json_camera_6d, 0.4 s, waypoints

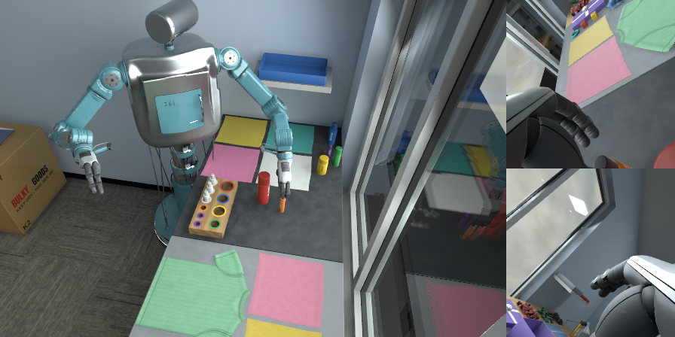R -481 65 1108, 32 95 -3, 31 -14 -94, 96, tips 15 -12 123, 21 106 124, 4 106 125. L 118 90 1465, -2 73 68, -17 -68 72, 39, tips 15 -20 125, 21 -74 125, 4 -73 125. Base. Camera 1193, 2 -73 -68
{"right": {"position": [-0.481, 0.065, 1.108], "rotation": [0.895, -0.287, 0.342, 0.315, -0.137, -0.939], "gripper": 0.096, "thumb": [0.015, -0.012, 0.123], "index": [0.021, 0.106, 0.124], "middle": [0.004, 0.106, 0.125]}, "left": {"position": [0.118, 0.090, 1.465], "rotation": [-0.986, 0.097, -0.138, -0.168, -0.676, 0.717], "gripper": 0.039, "thumb": [0.015, -0.020, 0.125], "index": [0.021, -0.074, 0.125], "middle": [0.004, -0.073, 0.125]}, "base": [0.000, 0.000, 0.000]}

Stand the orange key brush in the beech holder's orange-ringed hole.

{"right": {"position": [-0.482, 0.065, 1.108], "rotation": [0.895, -0.287, 0.341, 0.314, -0.137, -0.939], "gripper": 0.096, "thumb": [0.015, -0.012, 0.123], "index": [0.021, 0.106, 0.124], "middle": [0.004, 0.106, 0.125]}, "left": {"position": [0.123, 0.133, 1.508], "rotation": [-0.986, 0.096, -0.133, -0.163, -0.674, 0.720], "gripper": 0.039, "thumb": [0.015, -0.020, 0.125], "index": [0.021, -0.074, 0.125], "middle": [0.004, -0.073, 0.125]}, "base": [0.000, 0.000, 0.000]}
